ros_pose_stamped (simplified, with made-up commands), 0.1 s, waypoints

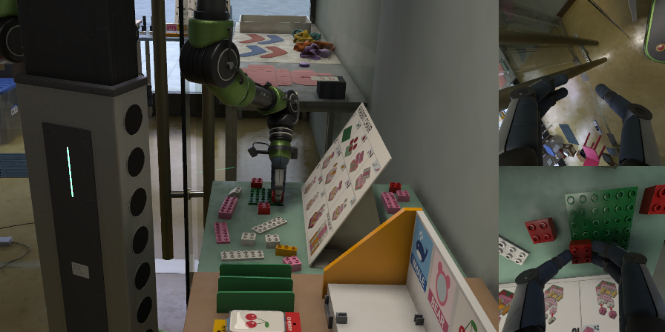R 281 -297 794, 2 2 -100, 93 36 3, 25, tips 0 -22 144, 12 20 146, -12 20 146. L 336 167 953, 52 -11 -85, -83 17 -53, 41, tips 0 29 145, 12 -28 147, -12 -28 147. Base. Camera -1048 -775 1436, 85 36 -37, 40 -92 2
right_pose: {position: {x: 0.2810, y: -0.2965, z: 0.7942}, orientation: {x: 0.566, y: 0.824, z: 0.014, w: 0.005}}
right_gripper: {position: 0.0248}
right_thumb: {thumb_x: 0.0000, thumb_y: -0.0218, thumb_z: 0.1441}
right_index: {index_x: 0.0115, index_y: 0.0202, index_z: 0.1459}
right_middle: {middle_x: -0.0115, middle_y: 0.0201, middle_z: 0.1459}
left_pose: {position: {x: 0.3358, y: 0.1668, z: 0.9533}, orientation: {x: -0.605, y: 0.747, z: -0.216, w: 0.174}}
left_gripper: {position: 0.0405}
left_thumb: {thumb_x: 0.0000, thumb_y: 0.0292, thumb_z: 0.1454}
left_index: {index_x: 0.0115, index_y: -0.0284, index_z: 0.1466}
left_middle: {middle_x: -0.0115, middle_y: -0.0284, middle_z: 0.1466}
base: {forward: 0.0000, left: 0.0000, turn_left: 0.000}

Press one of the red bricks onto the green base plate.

right_pose: {position: {x: 0.2831, y: -0.2981, z: 0.7923}, orientation: {x: 0.566, y: 0.824, z: 0.016, w: 0.010}}
right_gripper: {position: 0.0102}
right_thumb: {thumb_x: 0.0000, thumb_y: 0.0076, thumb_z: 0.1308}
right_index: {index_x: 0.0115, index_y: -0.0081, index_z: 0.1324}
right_middle: {middle_x: -0.0115, middle_y: -0.0082, middle_z: 0.1324}
left_pose: {position: {x: 0.3355, y: 0.1669, z: 0.9534}, orientation: {x: -0.607, y: 0.746, z: -0.214, w: 0.172}}
left_gripper: {position: 0.0400}
left_thumb: {thumb_x: 0.0000, thumb_y: 0.0295, thumb_z: 0.1456}
left_index: {index_x: 0.0115, index_y: -0.0289, index_z: 0.1462}
left_middle: {middle_x: -0.0115, middle_y: -0.0289, middle_z: 0.1462}
base: {forward: 0.0004, left: 0.0000, turn_left: 0.001}
